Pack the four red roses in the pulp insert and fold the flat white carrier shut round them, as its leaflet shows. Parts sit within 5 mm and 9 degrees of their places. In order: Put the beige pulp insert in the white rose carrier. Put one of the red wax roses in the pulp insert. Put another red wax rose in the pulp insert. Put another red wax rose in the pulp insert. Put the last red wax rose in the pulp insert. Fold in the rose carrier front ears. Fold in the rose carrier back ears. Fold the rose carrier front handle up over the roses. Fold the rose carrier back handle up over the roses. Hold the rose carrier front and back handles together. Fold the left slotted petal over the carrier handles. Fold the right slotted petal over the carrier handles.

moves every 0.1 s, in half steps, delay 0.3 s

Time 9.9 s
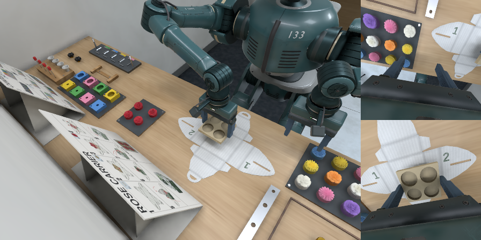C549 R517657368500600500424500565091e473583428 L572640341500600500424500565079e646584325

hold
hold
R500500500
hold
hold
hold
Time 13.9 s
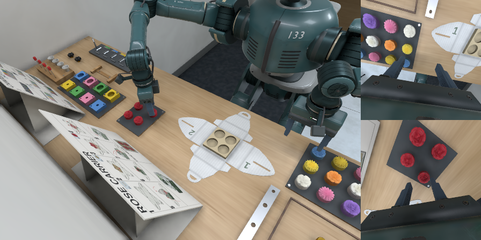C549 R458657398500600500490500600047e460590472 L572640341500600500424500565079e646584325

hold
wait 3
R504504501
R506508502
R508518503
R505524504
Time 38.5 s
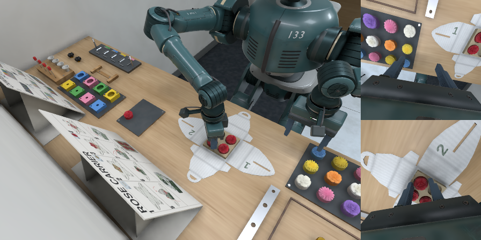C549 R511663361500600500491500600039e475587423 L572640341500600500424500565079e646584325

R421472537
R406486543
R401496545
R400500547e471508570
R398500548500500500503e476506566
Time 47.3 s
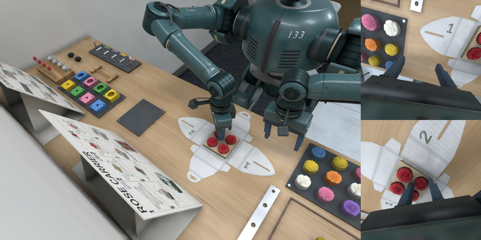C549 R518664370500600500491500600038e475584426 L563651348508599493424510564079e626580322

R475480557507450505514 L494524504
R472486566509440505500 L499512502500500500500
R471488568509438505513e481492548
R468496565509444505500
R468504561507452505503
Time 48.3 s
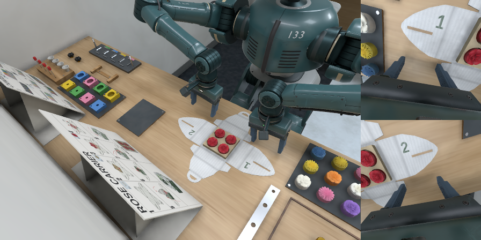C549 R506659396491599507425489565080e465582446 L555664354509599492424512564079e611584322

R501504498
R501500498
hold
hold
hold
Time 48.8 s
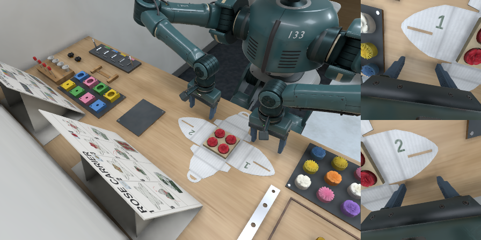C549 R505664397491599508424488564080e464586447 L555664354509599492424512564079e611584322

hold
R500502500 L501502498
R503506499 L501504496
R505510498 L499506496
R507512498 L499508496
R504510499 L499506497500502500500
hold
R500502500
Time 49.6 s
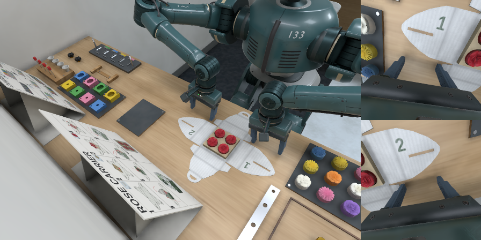C549 R505665396491599508424488564080e464586446 L555665353509599492424512564079e611584321

R501502498
R503502497 L497500503
R506500496 L494500504
R506500496 L494500504
R506502496 L496502505
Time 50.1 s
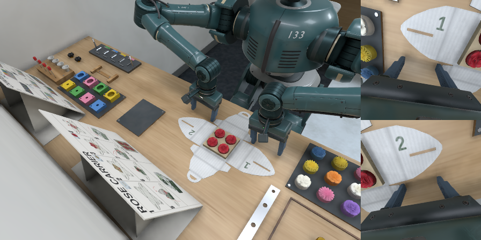C549 R506666396491599508424488564079e464587445 L555665353509599492424512564079e611585321

R503502497 L497502503
hold
L497500501500500500503
L497500501500500500503
hold
hold
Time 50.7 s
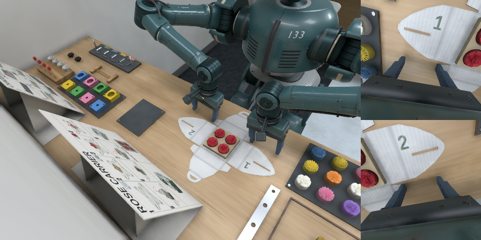C549 R507666396491599508424488564079e465587443 L554665354509599492424512564078e609585322

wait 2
R503498497 L497498501
R503494497 L497494501
R504490495 L497490503
R506488496 L494488504
R506486494 L492488506
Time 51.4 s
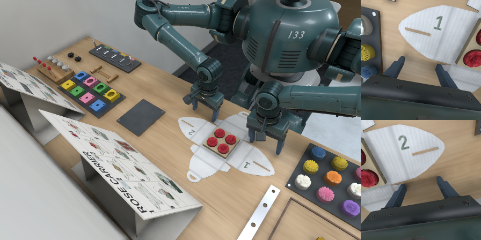C549 R507666395491599508424488564079e465587443 L554665354510599492424513564080e609585322

R509488493 L492488506
R509490493 L491488507
R510492491 L491492507
R509494493 L492496506
L495498502
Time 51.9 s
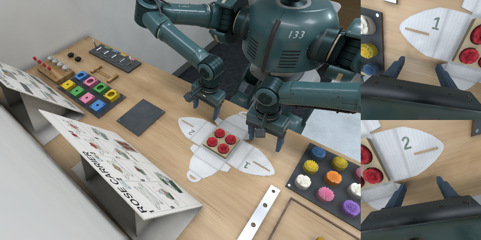C549 R508662395490599508424487564078e465585443 L553661355510599491424513564080e609583322

R494504504 L506502496
R485508512 L514506490502500501500
R485510512 L515510488
R490512509 L510514491
R494516504 L506516496
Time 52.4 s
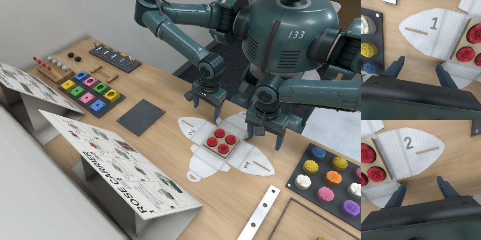C549 R508662394491599507424488564080e466585443 L553661355509599492424512564081e609583322

R497516501 L503516499
R500510500
hold
L500500500
hold
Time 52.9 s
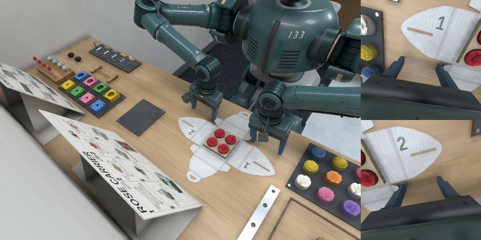C549 R506665396491599508424488564080e464587445 L555664353509599493424512564081e612585321

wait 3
R501500498 L497500501
R503498497 L495500502
R506496496502498501500 L492498506
R508494494 L492494506497500501500
R509490493500500500500 L492490506
R512488491498500499500 L490488509501500503500
R512490491495500496500 L488492510505500504500
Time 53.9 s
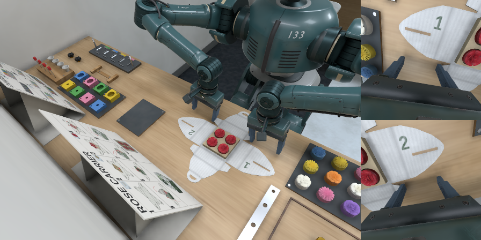C549 R507665395491599508424488563080e465587444 L554664354509599493424512564081e610585321

R512496490494500494500 L488496510506500506500
R512500490494500492500 L488500510506500506500
R513502488494500492500 L487502512506500506500
R515506488 L485506512504500506500e493498502
R517508489 L485508512
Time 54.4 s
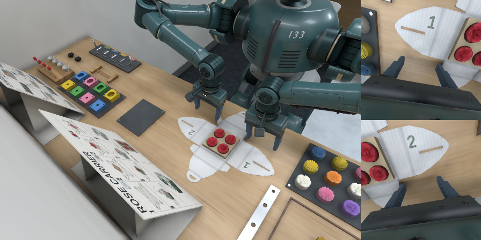C549 R510662393494600505423492564080e465586443 L551662357505600495424507564081e610584322

R514512490498500499500e509496482 L488510510
R512514491e505500485 L488512509
R506512494 L491514507
R504510495 L494512504
L499504502
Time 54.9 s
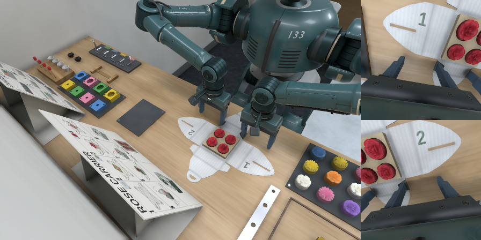C549 R514664390497600502423496564080e466587440 L548664360502600497424504565081e607585322

R500496500 L500496500
R500484500 L500484500
R500472500 L500474500
R502470501 L500472500
R502476501 L500476500
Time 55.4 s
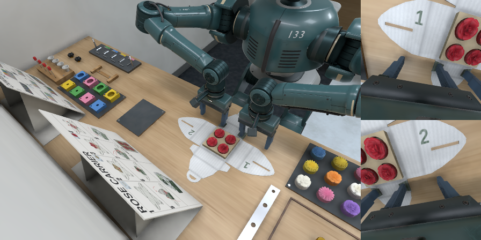C549 R515665389497600502423496564080e466588438 L547665360502600497424504565081e605585322

R500486500 L500486500
hold
L500500500
hold
hold
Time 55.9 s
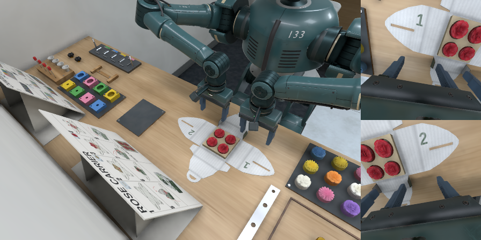C549 R515659389497600502423496564080e467585440 L547659361502600497424503565081e606583323

hold
hold
R487498493502500501500 L496496488
R474494484 L489492471499500497500
R453488472503500503500 L480488448496500494500
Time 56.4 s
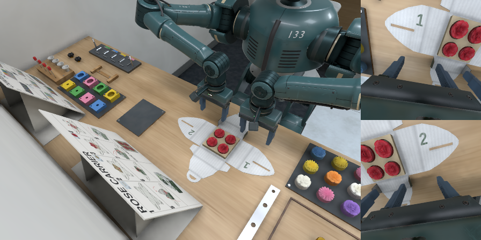C549 R515659389497600502423496564080e467585440 L547659360502600497424503565081e606583323

R432484463506500506500e503494499 L474484429494500494500
R420484457506500506500e503496497 L470484417494500494500
R418488451504500506500e503502491 L468488412496498494500
R422500451502500505500e504510484 L465500415498498495500
R430512454e503518480 L466512422497500497500
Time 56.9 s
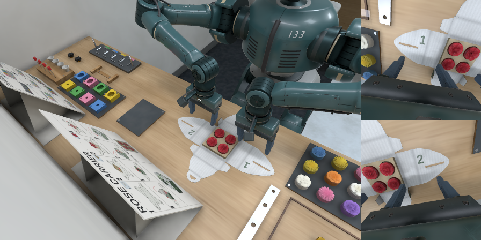C549 R502657382494600506423491564080e466585440 L542656347506600494424508565081e606583323

R445526463501498503500e503520480 L475526440
R463534474 L482532462
R482530485499500502500 L490530481
R495522496 L494520494
R500510500 L498510499
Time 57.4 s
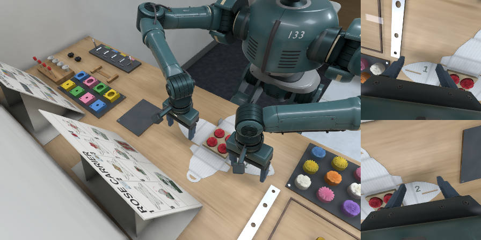C549 R484659371491599509423487563080e467588436 L534658327510599493424512564081e602587323

L500504500
hold
hold
hold
hold
hold
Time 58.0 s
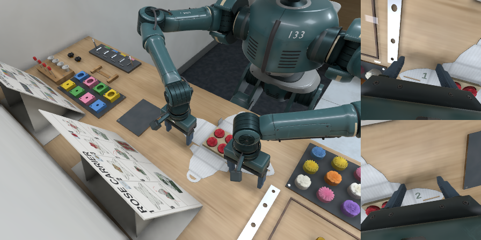C549 R482663370490599508423487563080e467591435 L533662326509599492424512564081e600590322

R500502500 L500502500
R500508500 L499506502
R500512500 L499510502
R500512500 L497512503
R500510500 L497508501
hold
R500502500 L499498502
hold
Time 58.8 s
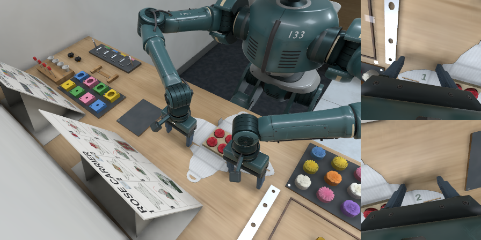C549 R482666370490599508423487563080e467592434 L532664326509599492424512564081e600590322

R503502499 L497500503
R506502496 L494502504
R508502494 L494502504
R508502494 L494500504
R506502496
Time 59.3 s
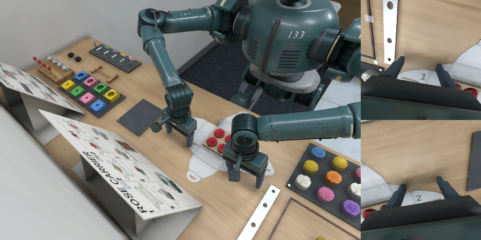C549 R483666369490599508423487563079e467592434 L532664327509599492424512564081e599591322

hold
L500502500
hold
hold
hold
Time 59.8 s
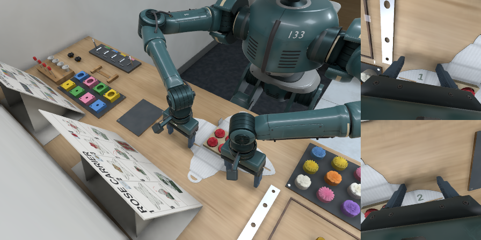C549 R484666368490599508423487563079e468592433 L531664328509599492424512564081e598591323

R502498501 L500496500
R503494499 L498492499
R501490498 L497490501
R501488498 L497488503
R503488497 L497488503
R506488496 L497488503
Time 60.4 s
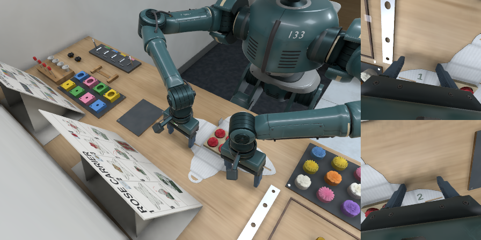C549 R484665368490599508423487563080e468592433 L531663328509599492424512564081e598590323

R506488494 L494488504
R506490494 L492490506
R506494496 L494494504
R503496499 L499496502
R493500508 L508500494
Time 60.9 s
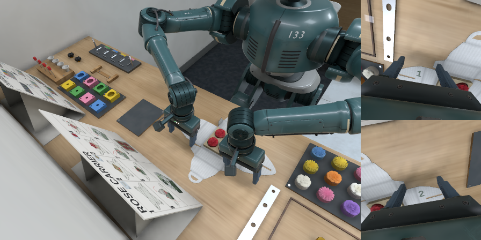C549 R485662367490599508423487563080e469591432 L529660329509599492424512564081e598589323

R484504515499502497500 L515504486
R482510515 L515510486
R488514510 L512516490
R494516504 L506518494
R497516501 L503516499
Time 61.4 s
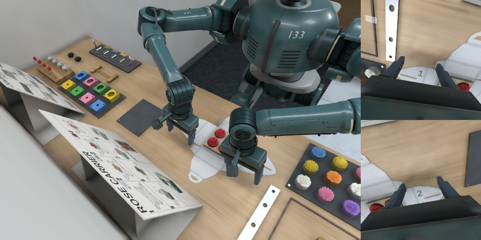C549 R484662369491599508424488564080e468591434 L531660327509599492424512564081e599589323

R500510500
L500502500
hold
hold
hold
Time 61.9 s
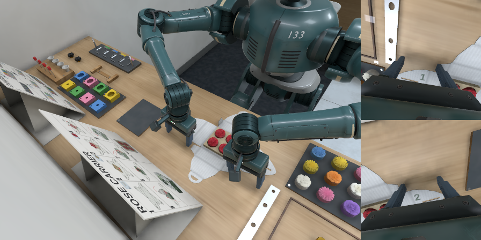C549 R483665370491599508424488564080e467592435 L532664326509599492424512564081e600591322

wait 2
R501500498 L502502501
R501502496500498500500 L504502501
R501504496 L506504500500498500500
R501504496499496502500 L506504500
L504502499500498500500
L502502501
R500502500
R501502498
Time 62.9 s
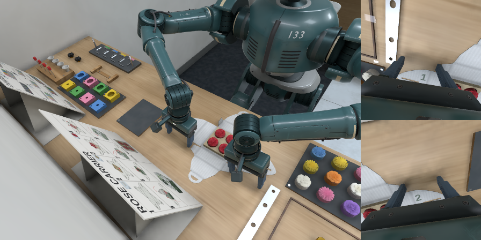C549 R483666369491599507423488562080e467593434 L533664327509599492424512563081e601591322

R503502497 L497500503
R506502496 L494502504
R506502494 L492502506
R508502494 L492500504
R506502494 L495500502
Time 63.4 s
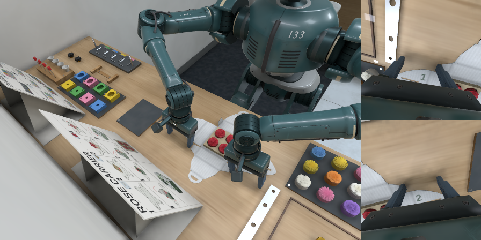C549 R483666369490599507422488562079e467593434 L533665327509599492423512563081e601591322

R506502496
hold
hold
R503500499 L500498500
R503496499 L499494502
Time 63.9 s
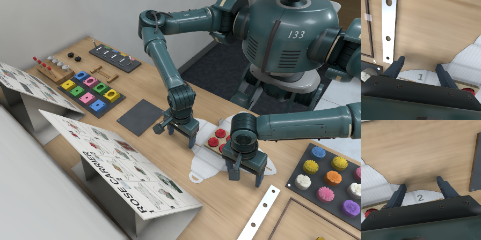C549 R484666368490599507423488562079e468593433 L532665328509599492423512563081e599591322

R503490497 L499490502
R503486497 L497488503
R505488498 L495488502
R505488498 L495488502
R506488496 L494490504
R506490494 L494490506
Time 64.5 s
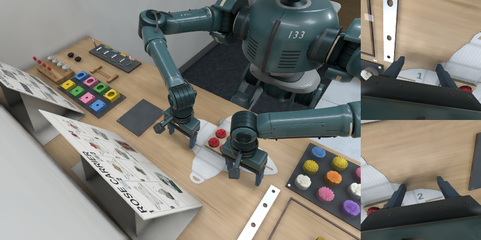C549 R485664367490599507422488562080e468592432 L532663328509599492423512563081e599590322

R506494496 L494492504
R503496499
R492500506 L509500493
R485504514 L518504485
R485510514503500499500 L518510485
